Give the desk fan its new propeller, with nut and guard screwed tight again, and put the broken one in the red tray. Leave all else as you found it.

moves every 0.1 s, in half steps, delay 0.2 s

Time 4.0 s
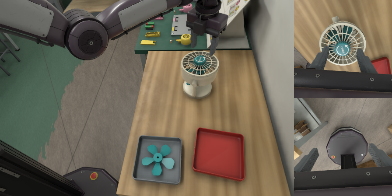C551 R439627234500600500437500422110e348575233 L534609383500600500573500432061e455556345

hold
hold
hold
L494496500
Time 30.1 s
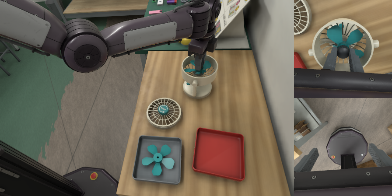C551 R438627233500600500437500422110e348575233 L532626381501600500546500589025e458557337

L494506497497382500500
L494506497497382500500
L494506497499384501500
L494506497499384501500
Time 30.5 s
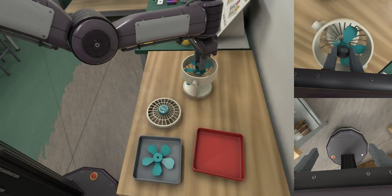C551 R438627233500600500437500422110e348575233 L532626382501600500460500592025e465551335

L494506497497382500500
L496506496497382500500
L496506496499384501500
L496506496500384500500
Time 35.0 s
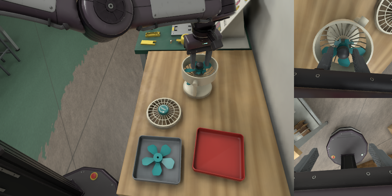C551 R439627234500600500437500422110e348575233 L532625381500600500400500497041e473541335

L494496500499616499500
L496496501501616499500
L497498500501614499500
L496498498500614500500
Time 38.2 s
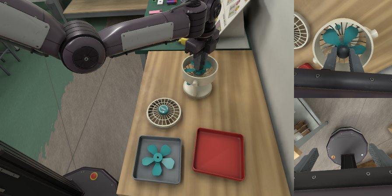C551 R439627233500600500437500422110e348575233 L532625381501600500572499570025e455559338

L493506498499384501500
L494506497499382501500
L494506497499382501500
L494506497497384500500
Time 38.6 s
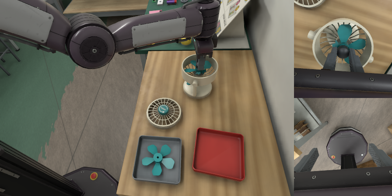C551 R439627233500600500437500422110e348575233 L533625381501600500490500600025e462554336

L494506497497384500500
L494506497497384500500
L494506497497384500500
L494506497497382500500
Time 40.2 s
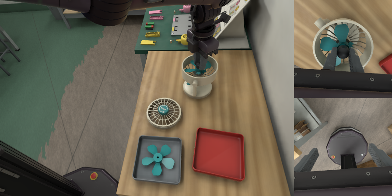C551 R438627233500600500437500422110e348575233 L532625381500600500550500413025e477532338

L496500498500474500500
hold
hold
L496498498
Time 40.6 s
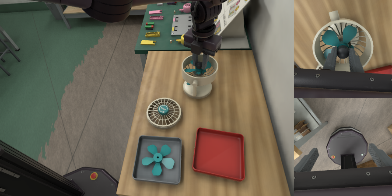C551 R439627233500600500437500422110e348575233 L532625381500600500578500437025e478530338

L496488498
L496476498
L496472498
L496474498
L494484497
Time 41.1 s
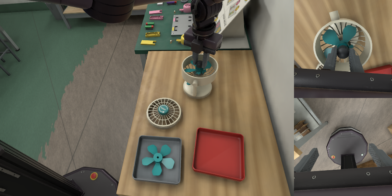C551 R439627234500600500437500422110e348575233 L532623381500600500578500437025e479530336

hold
hold
hold
hold
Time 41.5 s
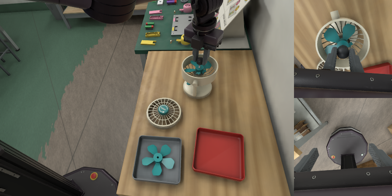C551 R439627233500600500437500422110e347575233 L532620381500600500578500437025e480529334

L494496500
hold
L494498500
hold
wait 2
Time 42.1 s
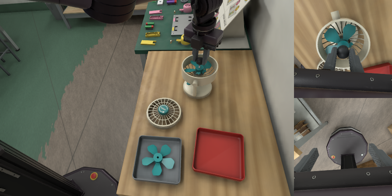C551 R439627233500600500437500422110e347575233 L532620381500600500578500437025e480529334

L481488506500514500500
L464478517500530500500
L445478532500544500500
L429484544500556500500e492518500
L417500552499562501500e491512511
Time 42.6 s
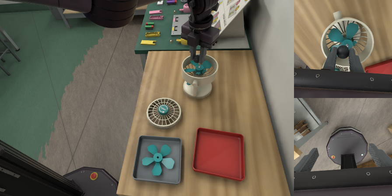C551 R439627234500600500437500422110e348575233 L529618383500600500570500429025e480530331

L411518554499564501500e491510517
L414536552500564500500e482526522
L422552548500564500500
L430566542500564500500
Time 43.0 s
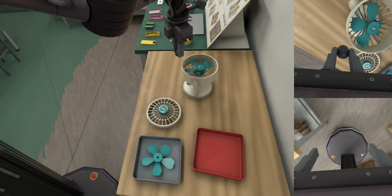C551 R438627234500600500437500422110e347575233 L512618395500600500531500405025e478534332

L439576537500562500500
L451584529501562499500
L462588521501564499500
L475584512501564499500
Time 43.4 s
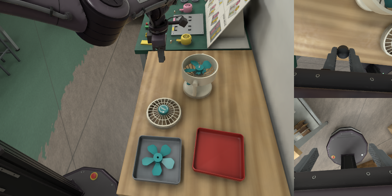C551 R439627233500600500437500422110e348575233 L497633404500600499482499402025e470544339

L486570505501560499500
L494550500501548499500
L499534499500534500516
L499516499500518500500
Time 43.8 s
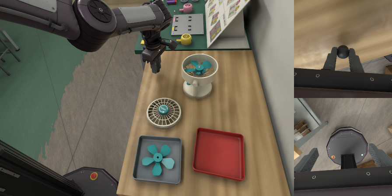C551 R439627234500600500437500422110e348575233 L491652408500600499438499421025e460551346

hold
L496500498
hold
hold
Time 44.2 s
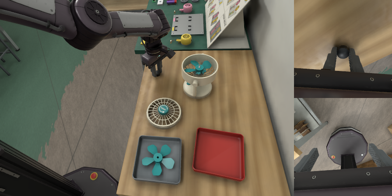C551 R439627233500600500437500422110e348575233 L491657408500600500426499432030e458552349

hold
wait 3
L499496499
L500496500
hold
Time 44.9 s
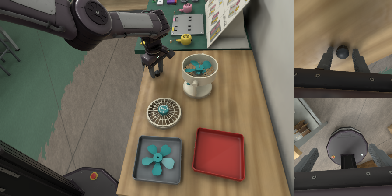C551 R439627233500600500437500422110e348575233 L491657408500600500427499432041e458552348

hold
hold
L496480498500504500500
L496458498500508500506
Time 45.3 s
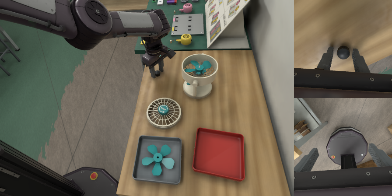C551 R439627234500600500437500422110e348575233 L492657408500600500427500432041e458552349

L499434496499510499500
L505418493499512499500
L513406488500512500500
L523404481500512500500
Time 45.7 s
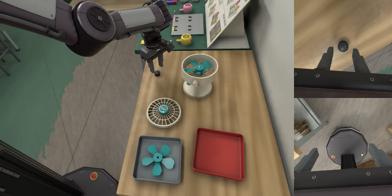C551 R439627234500600500437500422110e348575233 L492646408500600500423500437041e460552343

L538414473500512500500
L548428467499512501500e539462489
L560440459499514501500e556440484
L570450452499514501500e556432478
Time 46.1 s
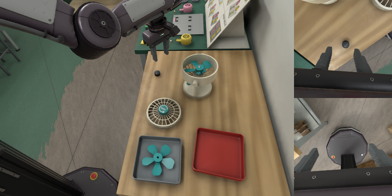C551 R439627233500600500437500422110e348575233 L499627403501600500417501444047e465550337

L579464447500512500500e547434481
L583478443500514500500e536440489
L579488447500514500500
L568498453500512500500
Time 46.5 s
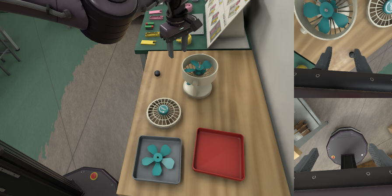C551 R439627233500600500437500422110e348575233 L516618392500600500412500453047e476537332

L552504463499510499500
L536504475500508497500
L519502485501506499500
hold
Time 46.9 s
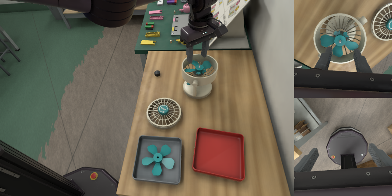C551 R439627234500600500437500422110e348575233 L531618382500600499408499461047e479530333

L496498498499500499500
L496498498
hold
hold
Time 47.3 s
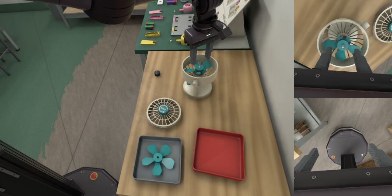C551 R439627233500600500437500422110e347575233 L532618381500600500407500463047e479529334

Le496508501
Le490522501
Le486528502
L494498500e483530505
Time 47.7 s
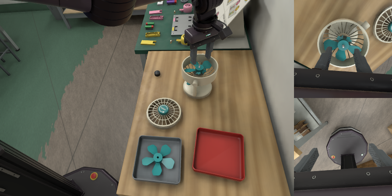C551 R439627234500600500437500422110e347575233 L533618381500600499407500463047e479530334

Le481532503
L494498500e479534503
Le477534505
Le473536506
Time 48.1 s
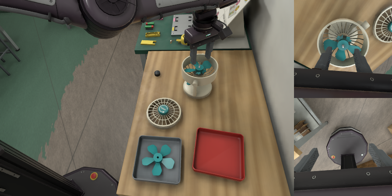C551 R439627233500600500437500422110e347575233 L533618381500600500407500463047e475537334

Le470538509
Le467538509
Le466538510
Le466534510
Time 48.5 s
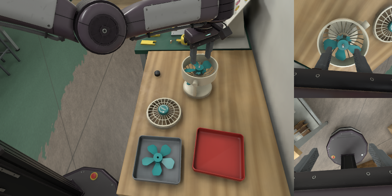C551 R439627233500600500437500422110e348575233 L532618381500600500407500463047e469546335

Le467530509
Le470524506
Le473520506
Le481514503
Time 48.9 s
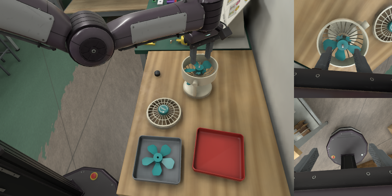C551 R439627234500600500437500422110e348575233 L532618381500600500407499463047e461554338

hold
hold
L499498499
hold
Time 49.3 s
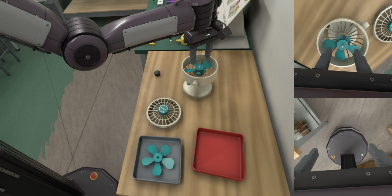C551 R439627234500600500437500422110e348575233 L532618381500600499407500463047e456558339

hold
L496508498
L497520500501500499500
L497530500
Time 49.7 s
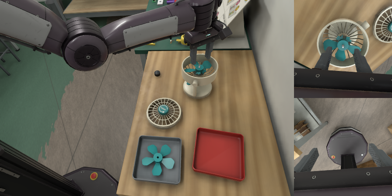C551 R439627233500600500437500422110e348575233 L532618381500600500407500463047e456558338

L497532500
L497528500
L497522500
L497512500
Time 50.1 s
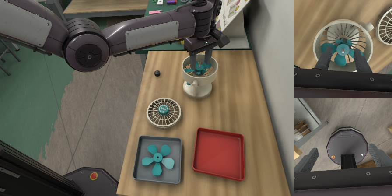C551 R439627234500600500437500422110e348575233 L532626381500600500407500463047e457557337

hold
hold
L496496498500500500460
L496498498500500500460
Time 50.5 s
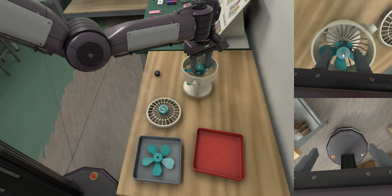C551 R439627234500600500437500422110e348575233 L533628381500600500407500463047e458557337

L497498500500500500460
hold
L497496500500500500467
hold
hold
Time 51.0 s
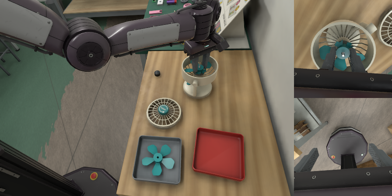C551 R439627233500600500437500422110e348575233 L533628381500600500407500463029e458557337

hold
L497474500501504499500
L497452500501510499500
L494446497500516500500
L495448488500518500500
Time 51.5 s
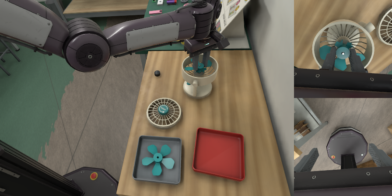C551 R439627234500600500437500422110e348575233 L533625381500600501406500465029e458557337

L499460463500520500500
L501474434500522500500
L501490407499522501500
L503500391499520501500
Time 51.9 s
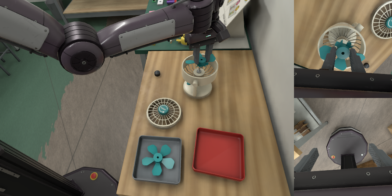C551 R439627234500600500437500422110e348575233 L533615376501600501402501479029e454560338

L505508384500520500500
L505514384500520500500
L503522385499520499500
L503528388499520499500
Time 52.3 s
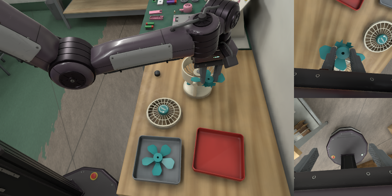C551 R439627233500600500437500422110e348575233 L534616351500600501400500496029e449564331

L503534388500522500500
L504542393500522500500
L503550402499520499500
L502552417499520499500
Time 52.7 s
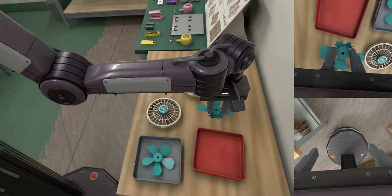C551 R439627233500600500437500422110e348575233 L535624326500600501401500512029e448566321

L501544439500516500500
L499532460500512500500
L497516481499506499500
hold
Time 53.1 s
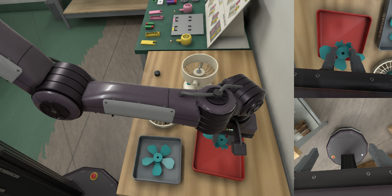C551 R439627233500600500437500422110e348575233 L536635310500600501403499525029e449564312

hold
hold
L497498500
hold
L497504500
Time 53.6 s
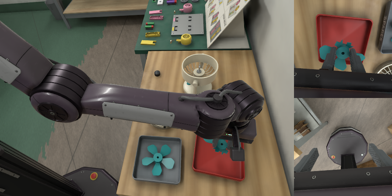C551 R439627234500600500437500422110e348575233 L536636308500600500404500527029e449564310

L496518496
L495532494
L496544493
L495546491
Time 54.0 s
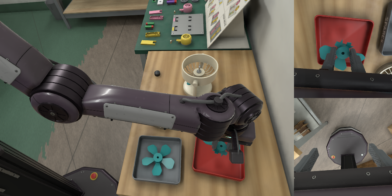C551 R439627234500600500437500422110e348575233 L536640308500600500404500527029e450564310

L495540494
L496530498
L497524500
L497516500500500500518
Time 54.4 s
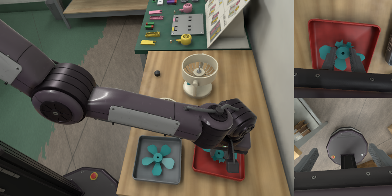C551 R439627233500600500437500422110e348575233 L535650306500600500404500527029e452562308

hold
L497498500
hold
hold
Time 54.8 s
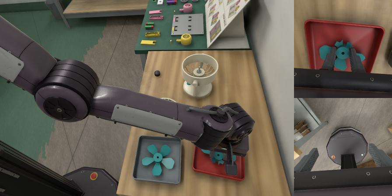C551 R439627234500600500437500422110e348575233 L536653307500600500404500527029e455560308

hold
hold
hold
hold
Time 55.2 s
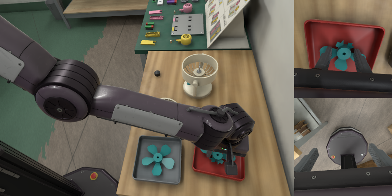C551 R439627233500600500437500422110e348575233 L536653306500600500404500527047e455560308

hold
L497480500
L494462500500502500500
L483458499500504500500
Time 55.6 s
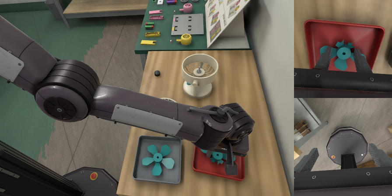C551 R439627234500600500437500422110e348575233 L536653306500600500404500527047e455560308

L467460500500504500500
L442464499500504500500
L418470499500504500500
L401478499500504500500
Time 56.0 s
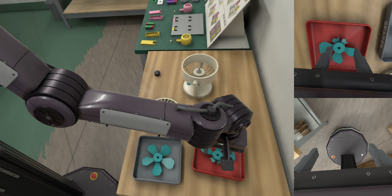C551 R439627233500600500437500422110e348575233 L531644306500600500404500529047e447565308

L394484500500504500500
L394490500501504501500
L395494499501504501500
L404498499
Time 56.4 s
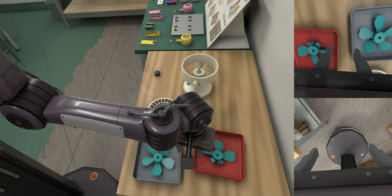C551 R438627234500600500437500422110e348575233 L510639306501600500405501532047e426573313

L415498499500504500500
L435498500
L456500500
L479500501
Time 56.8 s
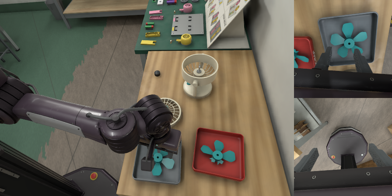C551 R439627234500600500437500422110e348575233 L490639306501600500406501535047e407575319

hold
hold
hold
L497498500500502500500
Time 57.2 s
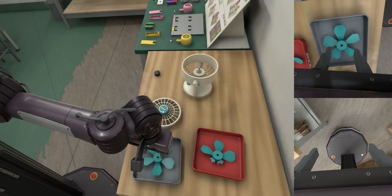C551 R439627233500600500437500422110e348575233 L486639306501600500406500535047e402574320

hold
L499508501500508500500
L501526504500522500500
L503540506500538500500e497500481
